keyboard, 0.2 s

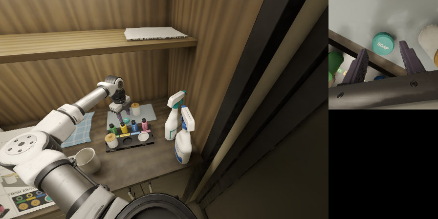R -234 509 505, 0 100 1, 46 -1 89, 54. Base. Camera 643, 0 67 74, 100 0 0

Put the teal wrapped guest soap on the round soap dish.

> f1
